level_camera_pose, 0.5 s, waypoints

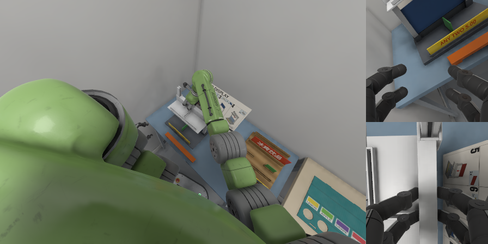R 45 623 473, -17 97 18, 70 -1 71, 16, tips 18 -14 145, 18 18 146, -18 17 146, -18 -15 146. L -231 716 337, 62 52 59, 35 49 -80, 57, tips 19 36 146, 18 -36 146, -18 -36 147, -18 36 146. Base. Camera 843, 0 87 49, 100 0 0
R511656368483597518570499571016t500500500i500500500m500500500r500500500 L442679334562552559535549420057t500500500i500500500m500500500r500500500 B500500500

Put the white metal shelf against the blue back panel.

R511665368482597518570500571001t500534478i500449459m500449459r500549462 L442679334562551559536548420057
